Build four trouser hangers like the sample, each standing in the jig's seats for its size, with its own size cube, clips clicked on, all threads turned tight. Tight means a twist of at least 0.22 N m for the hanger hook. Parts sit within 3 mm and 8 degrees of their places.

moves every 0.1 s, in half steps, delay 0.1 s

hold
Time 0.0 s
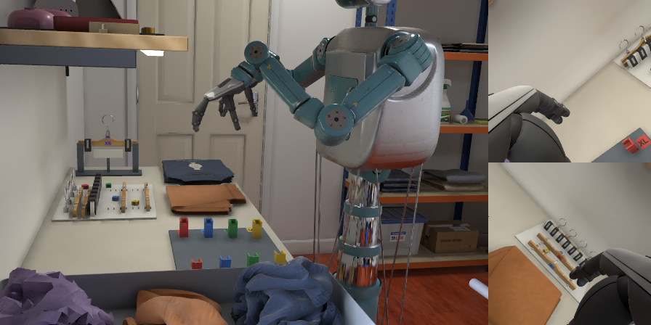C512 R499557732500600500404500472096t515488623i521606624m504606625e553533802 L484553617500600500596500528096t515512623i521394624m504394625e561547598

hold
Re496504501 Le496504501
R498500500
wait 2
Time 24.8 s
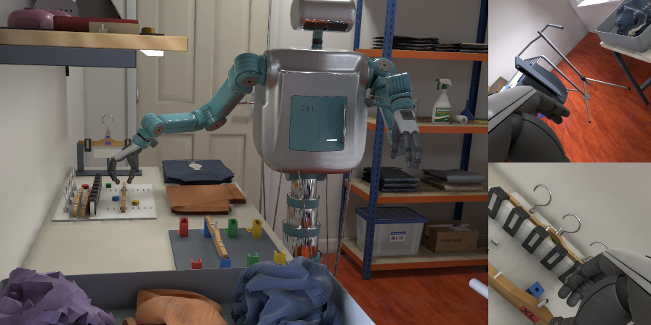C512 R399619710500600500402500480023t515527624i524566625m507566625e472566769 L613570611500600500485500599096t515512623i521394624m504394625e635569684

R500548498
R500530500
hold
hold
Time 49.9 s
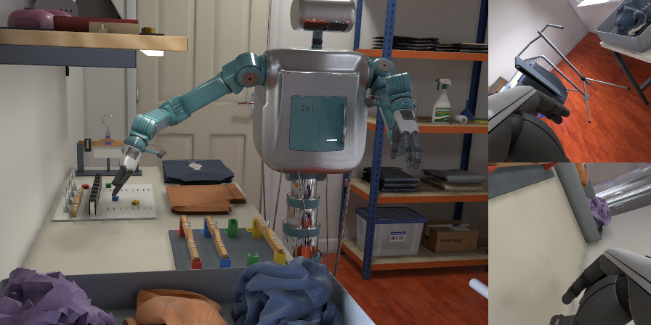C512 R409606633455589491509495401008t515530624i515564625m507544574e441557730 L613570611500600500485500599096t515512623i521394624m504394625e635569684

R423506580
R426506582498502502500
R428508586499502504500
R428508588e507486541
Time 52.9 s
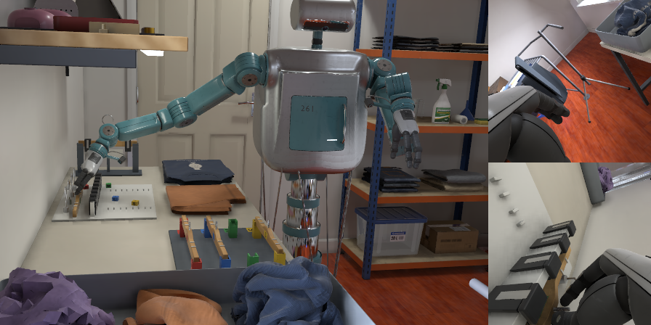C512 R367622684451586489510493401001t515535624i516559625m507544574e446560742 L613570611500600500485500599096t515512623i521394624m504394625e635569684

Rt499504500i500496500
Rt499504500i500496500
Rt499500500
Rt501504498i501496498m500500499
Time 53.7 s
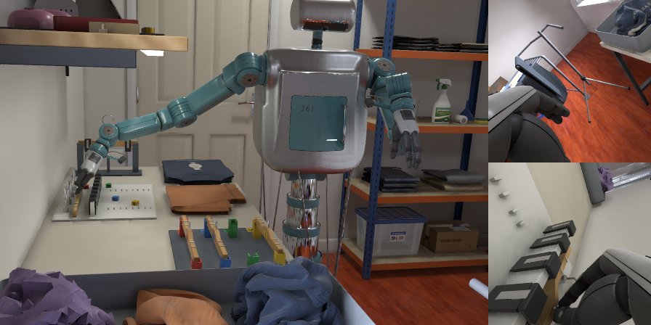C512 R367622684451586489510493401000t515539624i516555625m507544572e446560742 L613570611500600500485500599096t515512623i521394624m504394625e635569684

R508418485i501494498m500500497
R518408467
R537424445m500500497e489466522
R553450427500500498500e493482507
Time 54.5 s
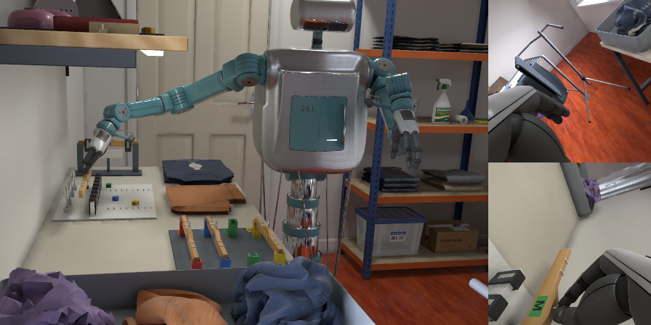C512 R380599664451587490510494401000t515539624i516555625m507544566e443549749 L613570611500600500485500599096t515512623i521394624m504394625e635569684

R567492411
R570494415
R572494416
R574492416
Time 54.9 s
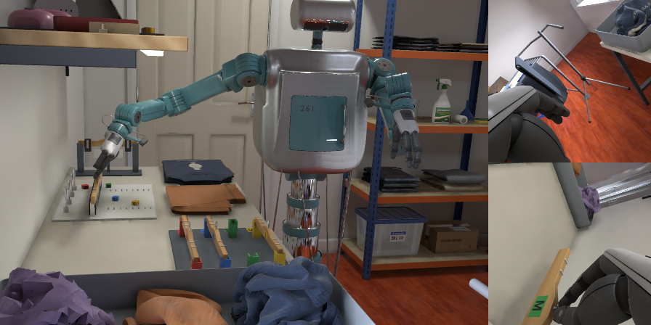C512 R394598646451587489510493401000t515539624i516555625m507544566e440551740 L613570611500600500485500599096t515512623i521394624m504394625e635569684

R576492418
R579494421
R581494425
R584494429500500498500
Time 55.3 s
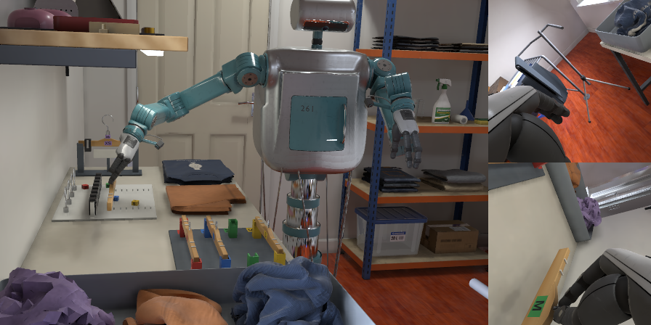C512 R410597628451587489510493401000t515539624i516555625m507544566e439554728 L613570611500600500485500599096t515512623i521394624m504394625e635569684

R588494432
R590494434
R593494438500500500500
R596494444
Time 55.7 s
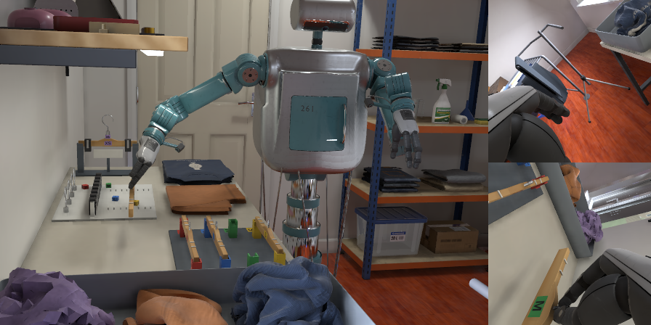C512 R428596614451587490509493401000t515539624i516555625m507544566e440557714 L613570611500600500485500599096t515512623i521394624m504394625e635569684

R598496447
R601494451
R603494455
R606494458
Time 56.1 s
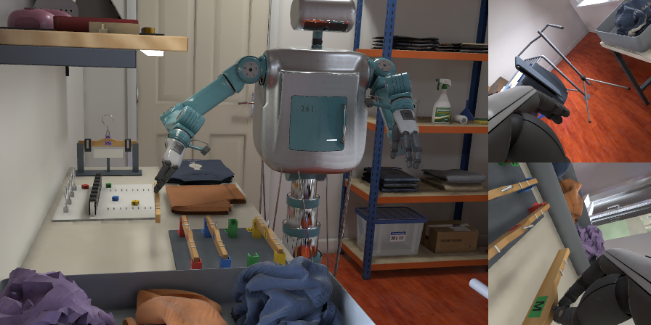C512 R448595603451587490509494401000t515539624i516555625m507544566e448562700 L613570611500600500485500599096t515512623i521394624m504394625e635569684

R606494462500500498500
R607492466
R607492470
R608494474
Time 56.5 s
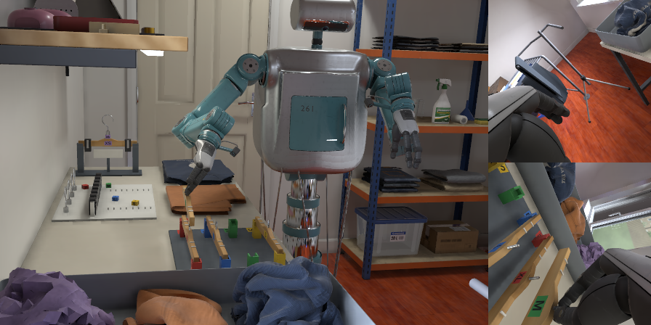C512 R467593595452587490509493401000t515539624i516555625m507544566e460569687 L613570611500600500485500599096t515512623i521394624m504394625e635569684

R608496476
R608502476
R598526481
R583552489t502505499
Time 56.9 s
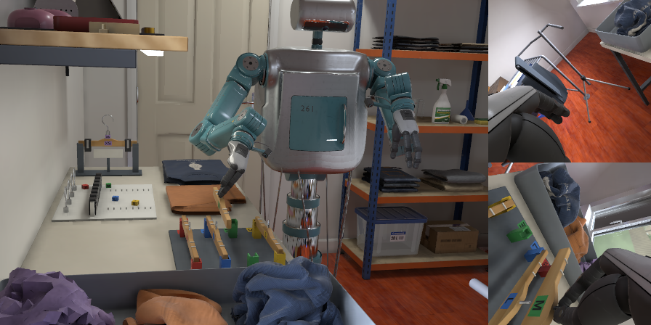C512 R493592589452587490508493401000t515539624i516555625m507544566e476572676 L613570611500600500485500599096t515512623i521394624m504394625e635569684

R552566497
R524564499
R506542501
hold
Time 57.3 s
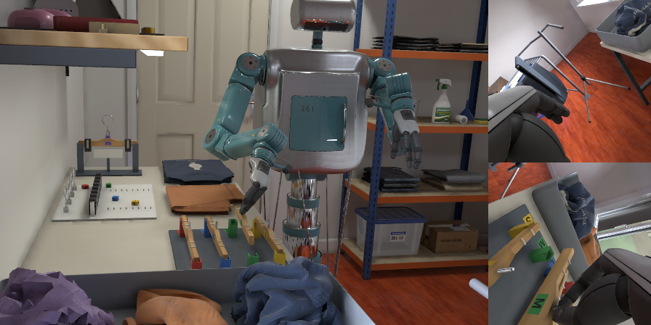C512 R505604587452587490508494401000t516539625i516554625m507544566e485576675 L613570611500600500485500599096t515512623i521394624m504394625e635569684

R500502500
hold
Rt500505498i501496499
R498500500502496500500i500496499m500500501
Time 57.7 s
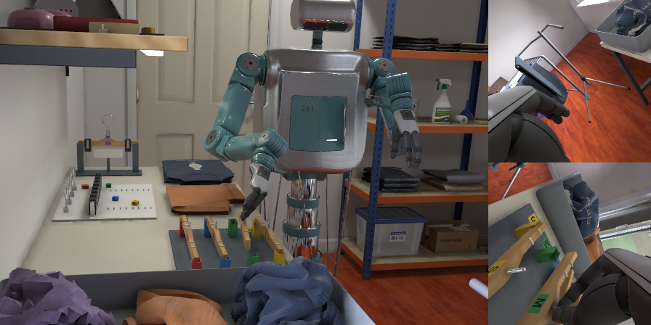C512 R505606587452587490509493401000t517539625i516554625m507544566e486576676 L613570611500600500485500599096t515512623i521394624m504394625e635569684

R498504502504488499500
R496506502506482499500t499504499
R496506502506480499500m500500501
R496504501506484499500
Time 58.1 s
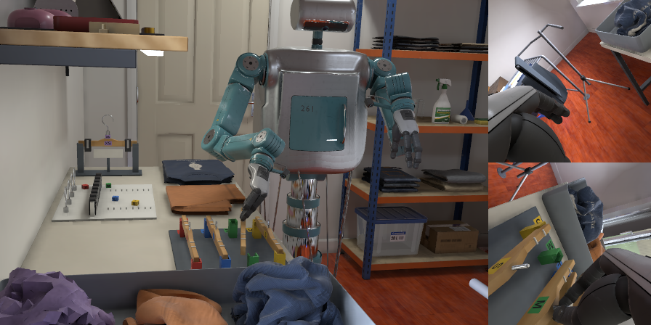C512 R505607588453588489516496401000t516540624i516555626m507544567e483576677 L613570611500600500485500599096t515512623i521394624m504394625e635569684

hold
hold
hold
R502500500498502502500
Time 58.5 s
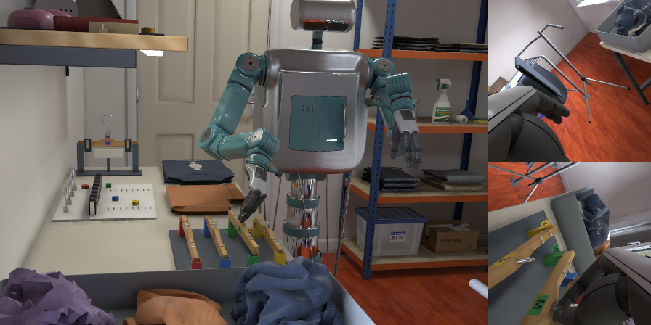C512 R504608588454588488523498403000t516539625i516555626m507544568e481575677 L613570611500600500485500599096t515512623i521394624m504394625e635569684

R504502501495506507500
R504504501495508509500
R502508502
R500510500
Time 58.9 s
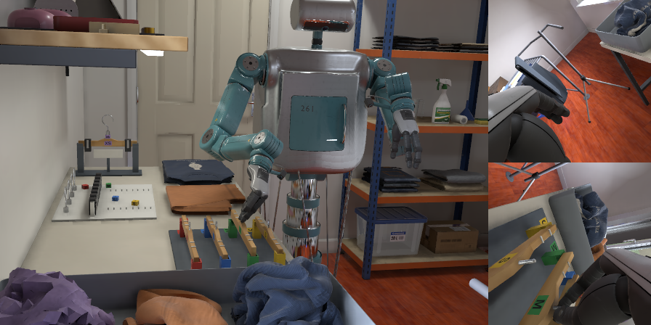C512 R505608588450586487520497402000t516539625i516555626m507544568e483576677 L613570611500600500485500599096t515512623i521394624m504394625e635569684

R500512500
R500512500
R500510500
R500510500
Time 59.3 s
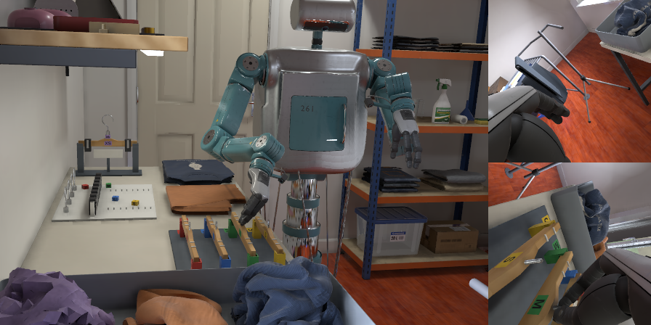C512 R505610588450586488519497402000t516539625i516555626m507544568e484576677 L613570611500600500485500599096t515512623i521394624m504394625e635569684

R500510502i501495498
Rt502505498i501494498
Rm500500499
hold
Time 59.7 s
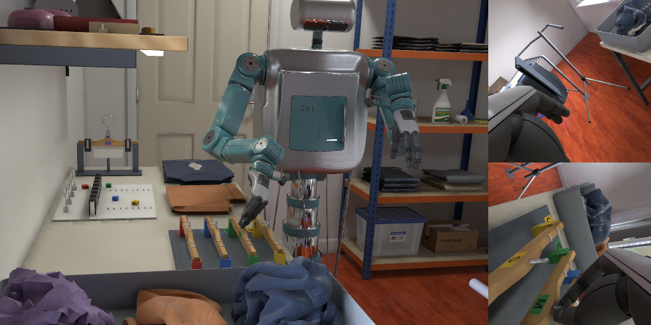C512 R505612588450586487519497402000t515540624i516555625m507544568e484577678 L613570611500600500485500599096t515512623i521394624m504394625e635569684

hold
Rt500502499i500498499
Rt500499500i500501500
Rt500498500i500502500m500500501
Rt500497500i500503500
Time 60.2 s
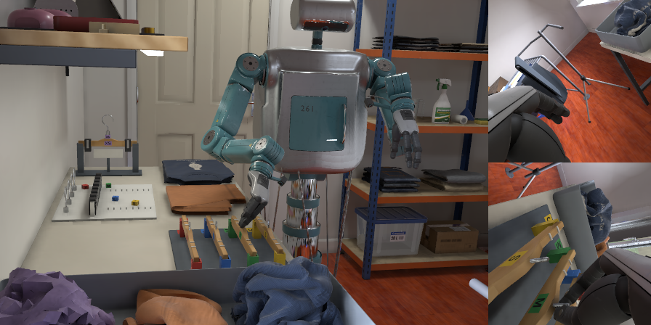C512 R505612588450586487519497402000t516541623i516553625m507544567e484577678 L613570611500600500485500599096t515512623i521394624m504394625e635569684

Rt500497500i499503500
Rt500497500i499503500
Rt500493500i499507500m500500502
Rt500494501m500499503
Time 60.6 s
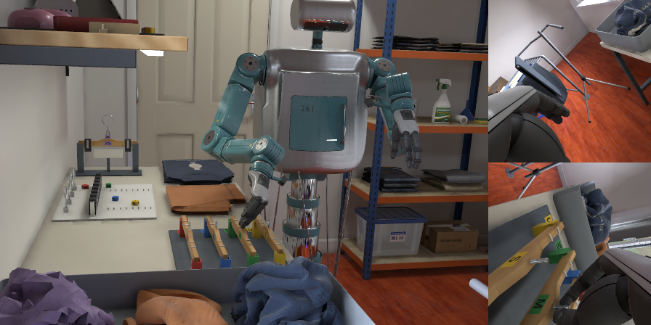C512 R505612588450586487519497402000t516537624i516557625m507544568e484577678 L613570611500600500485500599096t515512623i521394624m504394625e635569684

Rm500499504
Rt500497501
R498488500t500495500i500505500m499500502
R498460500t500491500i500509500m499500502
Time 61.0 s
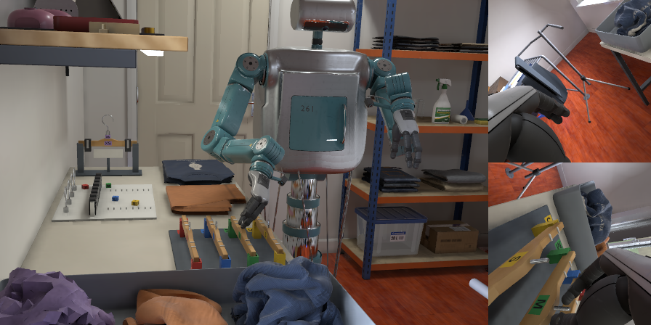C512 R505612588450586487519497402006t515531625i515563625m507543572e484577678 L613570611500600500485500599096t515512623i521394624m504394625e635569684

R485438506
R456438520499504494500m500501502
R428458533501508490500
R407486544502510486500e421490548
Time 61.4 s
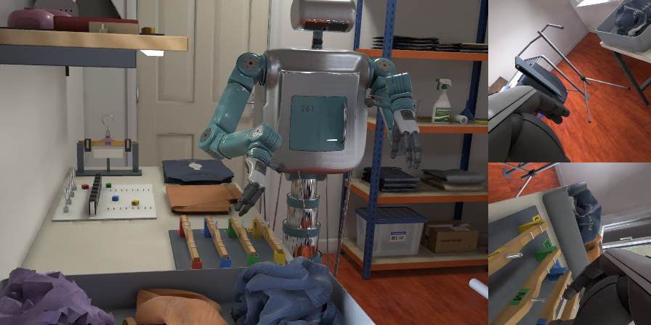C512 R501602590451586488518496402019t515523624i516571625m506543574e479575678 L613570611500600500485500599096t515512623i521394624m504394625e635569684

R399506549502510484500
R398514551502510484500
R398516555502510486500
R398516557500510488500
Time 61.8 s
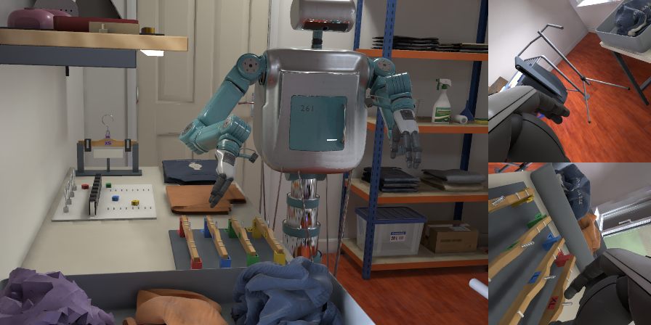C512 R481602600460591491511496401020t515522624i515572625m506544575e463573690 L613570611500600500485500599096t515512623i521394624m504394625e635569684

R401514559500508488500
R403514563500508488500
R408512566501508490500
R410512570503508490500
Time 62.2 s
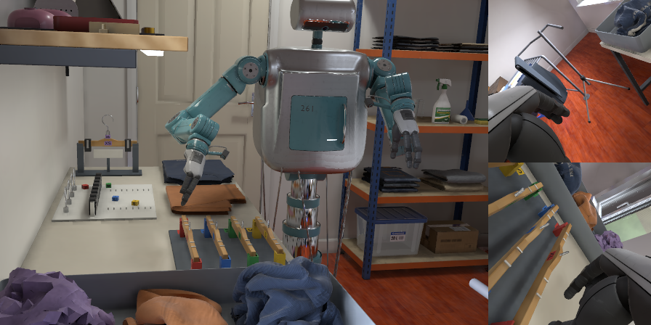C512 R461605612468595494505495400020t515522624i515572625m506544575e449567707 L613570611500600500485500599096t515512623i521394624m504394625e635569684

R415512575503506490500
R418512581501506492500
R420512585501506492500
R424514588501508492500
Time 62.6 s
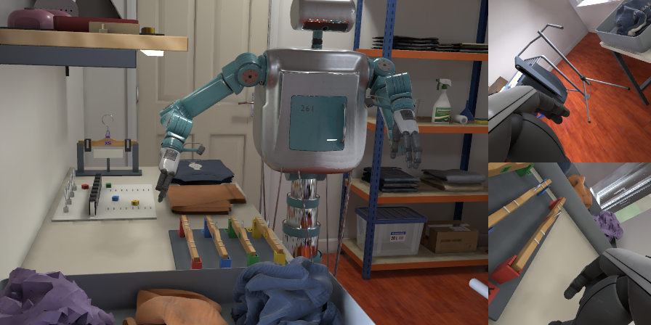C512 R443607628475597496500495400020t515522624i515572625m506544575e443560726 L613570611500600500485500599096t515512623i521394624m504394625e635569684

R429514592503508490500
R433514595503508490500
R440512598501508490500
R446512602501508490500e528488577
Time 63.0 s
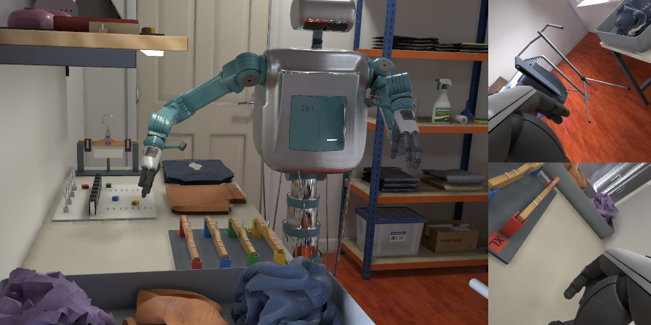C512 R429610647483598497494496400020t515522624i515572625m506544575e444556744 L613570611500600500485500599096t515512623i521394624m504394625e635569684

R451514603503508490500e541504571
R455516605503508490500e550518560
R461518604502508488500e555524552
R471524603502510484500e554526542
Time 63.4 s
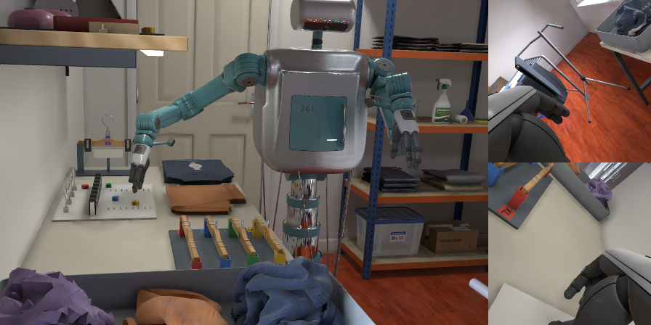C512 R420612666489599499489498401020t515522624i515572625m506544575e452556759 L613570611500600500485500599096t515512623i521394624m504394625e635569684

R479530591500508486500e542518531
R482540567501506492500
R483540538
R490526515
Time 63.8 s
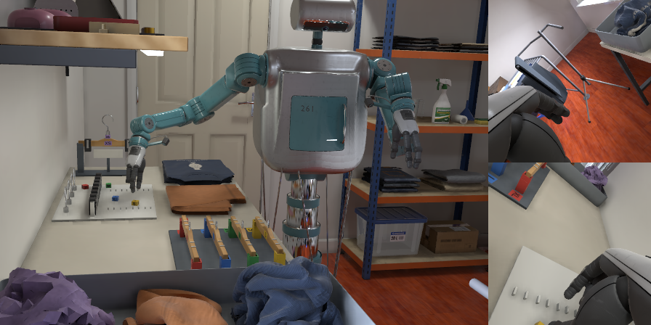C512 R414618688499600499483499401020t515522624i515572625m506544575e461560766 L613570611500600500485500599096t515512623i521394624m504394625e635569684

hold
hold
R502520502
R504538501
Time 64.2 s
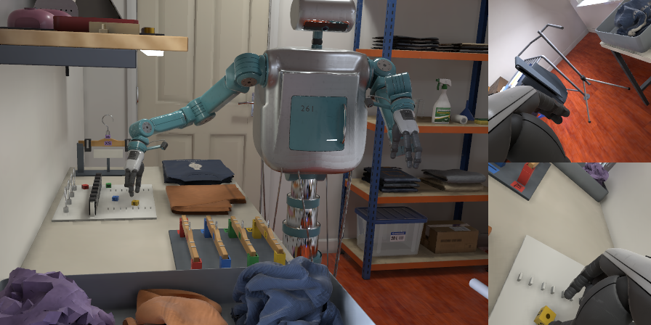C512 R413622690499600500482500402020t515522624i515572625m506544575e462561765 L613570611500600500485500599096t515512623i521394624m504394625e635569684

R502544502
R502534500
R500520500
R500508500
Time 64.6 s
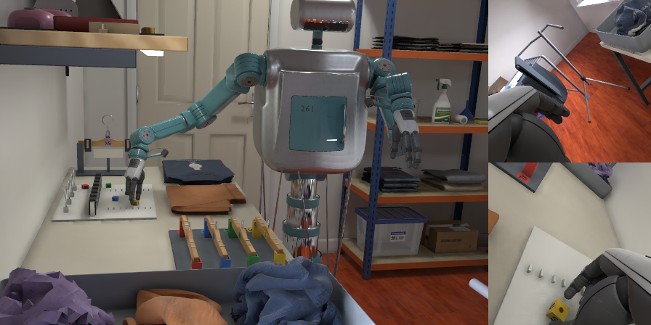C512 R413629690500600500483500402020t515522624i515572625m506544575e463564763 L613570611500600500485500599096t515512623i521394624m504394625e635569684

hold
Rt500504500i500499500
Rt500506500i500496500
hold
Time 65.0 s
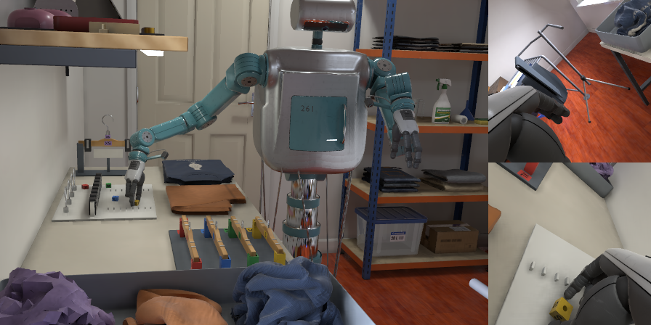C512 R413630690499600500482500402018t515524625i515572625m506544575e463564763 L613570611500600500485500599096t515512623i521394624m504394625e635569684

Rt500505500
Rt500504500i500496500
Rt500504500
Rt500504500i500496500
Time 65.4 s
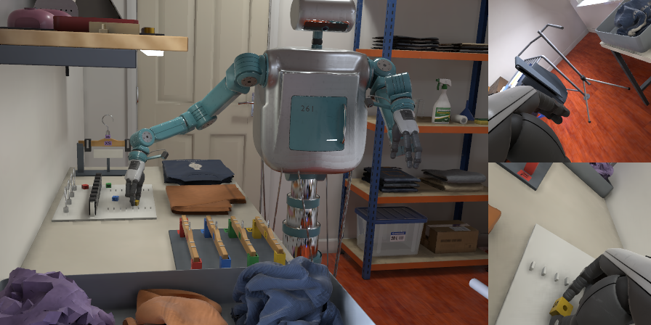C512 R413630690499600500482500402010t516530625i516567625m506544575e463564763 L613570611500600500485500599096t515512623i521394624m504394625e635569684

Rt500504500i500496500
Rt500505500i500496500
Rt500502499i500498499m500500499
Rt500506498i500495498m500500497
hold
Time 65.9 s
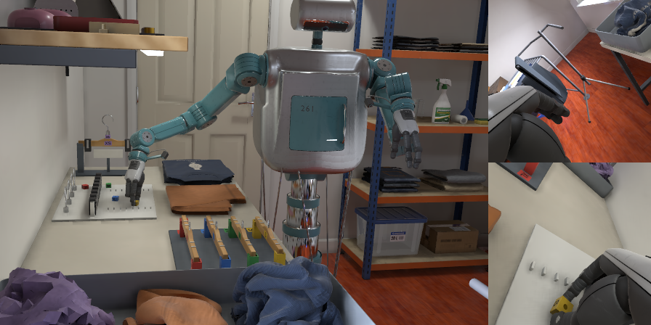C512 R413630690499600500482500402006t516533625i515565626m506544575e463564763 L613570611500600500485500599096t515512623i521394624m504394625e635569684

R500494500t500507498i501494499m500500497
R500468498m500500497
R503440492m500500497
R509420473m500500497
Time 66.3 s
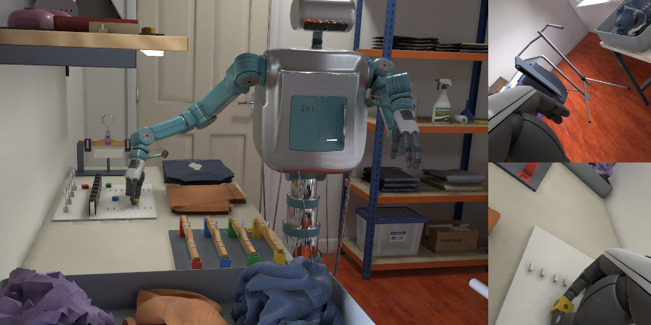C512 R413628690499600500482500402005t515534624i516564625m506544571e463563764 L613570611500600500485500599096t515512623i521394624m504394625e635569684

R518416451
R533434429500494498500m500500497
R546460414500488498500
R552478405500488500500
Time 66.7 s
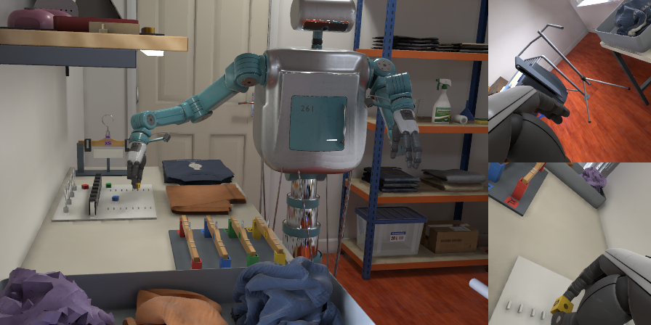C512 R417612681500600500484500401005t515534624i516564625m506544568e458558764 L613570611500600500485500599096t515512623i521394624m504394625e635569684

R554486402500490500500m500500498
R558490404500490500500
R560492404500492498500
R565492407500492500500
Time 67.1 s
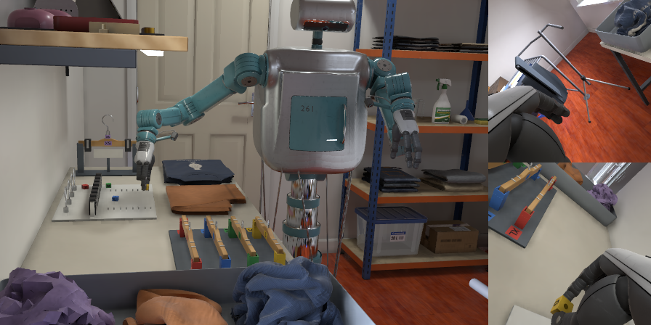C512 R428609660500600500492500400005t515534624i516564625m506544565e451560752 L613570611500600500485500599096t515512623i521394624m504394625e635569684

R567492409500492500500
R572492412498492500500
R574492416498494500500
R579492419500494498500
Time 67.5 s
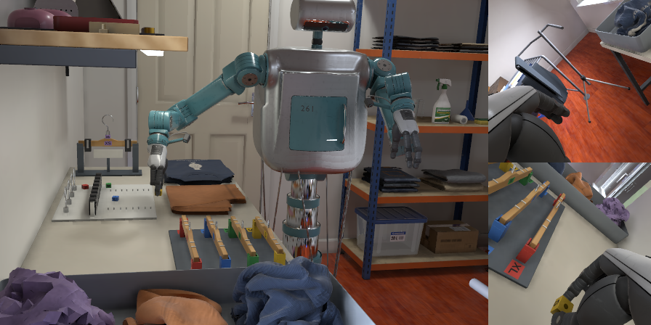C512 R442607641500600501497501400005t515534624i516564625m507544565e446562737 L613570611500600500485500599096t515512623i521394624m504394625e635569684

R581492423500492498500
R583492427500492500500
R588492430498492500500
R590492434498492498500
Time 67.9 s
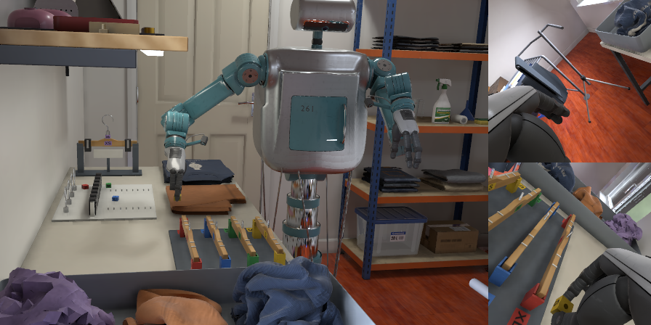C512 R457606627500600501502501400005t515534624i516564625m507544565e445564719 L613570611500600500485500599096t515512623i521394624m504394625e635569684

R593494438500492498500
R597492441500492500500
R600492443498492500500
R600490447498492498500
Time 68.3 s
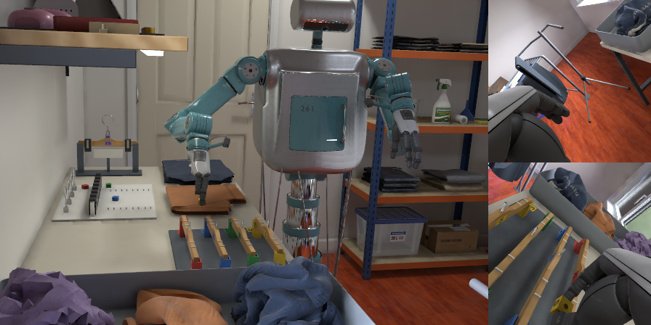C512 R478604612500600501508501400005t515534624i516564625m507544565e451568702 L613570611500600500485500599096t515512623i521394624m504394625e635569684

R600490449500492498500
R603490451500490500500
R603492455500490500500
R604494461498488500500
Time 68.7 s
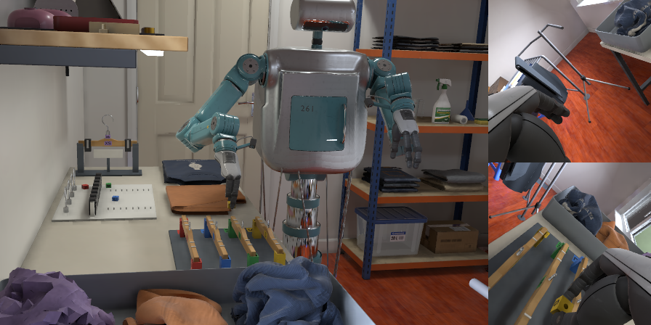C512 R499602601500600501514501401005t515534624i516564625m507544565e464572687 L613570611500600500485500599096t515512623i521394624m504394625e635569684

R600500465498488498500
R579516470500492498500
R549530476t501506498i500493498
R523524487
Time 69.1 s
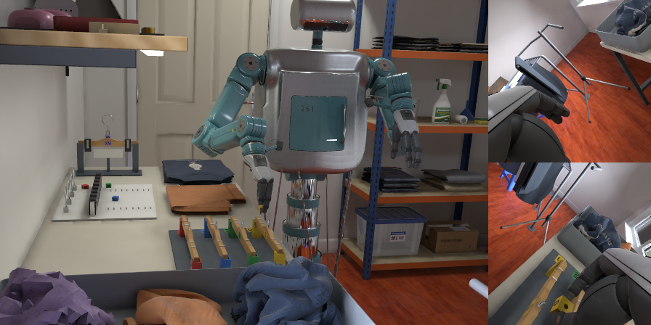C512 R519603593500600501521500402005t515534624i516564625m507544565e478573676 L613570611500600500485500599096t515512623i521394624m504394625e635569684

hold
hold
hold
hold
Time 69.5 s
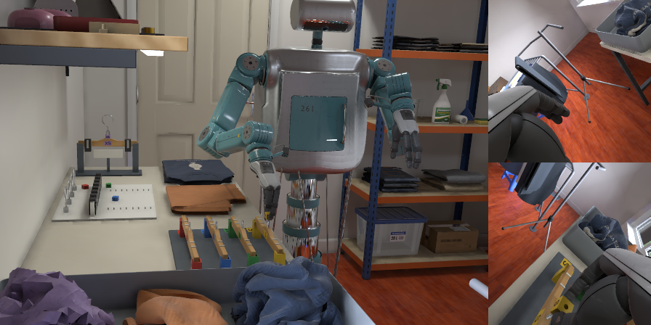C512 R522606591500600500521500402005t516533624i515564625m507544565e480574676 L613570611500600500485500599096t515512623i521394624m504394625e635569684

R500502500498498500500
R499504504496496501500
R499508504496496501500
R498510502496498499500
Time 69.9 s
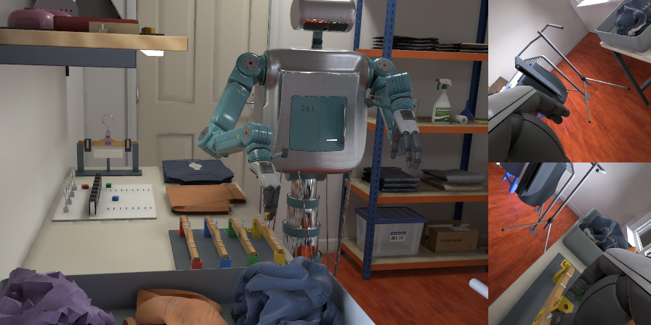C512 R522606592500600499523499403005t516533624i515564625m507544565e480574676 L613570611500600500485500599096t515512623i521394624m504394625e635569684

R500510500
R500512500500500500500
R500512500
R500512500
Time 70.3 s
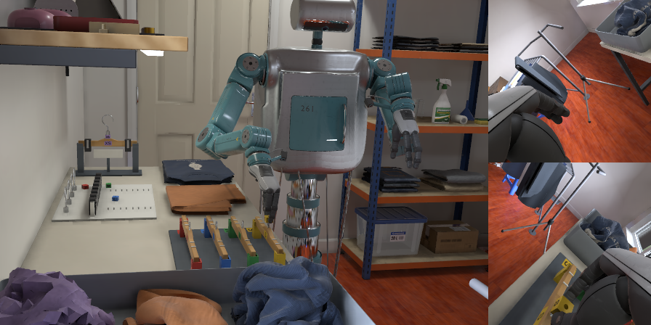C512 R522609592501600498523497403005t516533624i515564625m507544565e479575678 L613570611500600500485500599096t515512623i521394624m504394625e635569684

R500512500
R500512500
R500512500
R500512500
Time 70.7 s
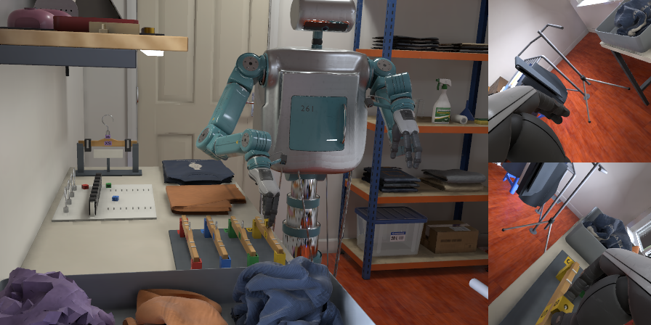C512 R522611591501600498523498403005t516533624i515564625m507544565e480575678 L613570611500600500485500599096t515512623i521394624m504394625e635569684

R500510502
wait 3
Rt500503499i500497499
Rt500501500i500500501
Rt500499500i500501500
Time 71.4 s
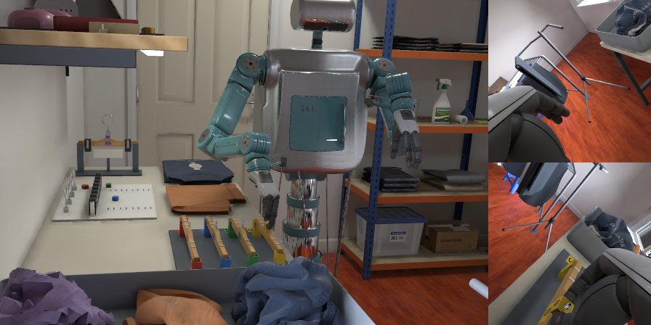C512 R522613592501600498523498403006t515533624i515564625m507544565e480576679 L613570611500600500485500599096t515512623i521394624m504394625e635569684

Rt500498500i500502500
Rt500497500i500502499
Rt500497500i500503500
Rt500492500i500505500m500499503
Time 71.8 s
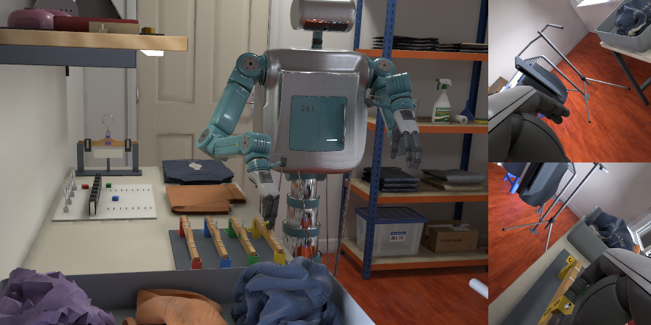C512 R522613592501600498523498403009t515531624i515566625m507544565e480576679 L613570611500600500485500599096t515512623i521394624m504394625e635569684

Rm500500506
Rt500494500m500499507
Rm500500506
R500482500m500500502
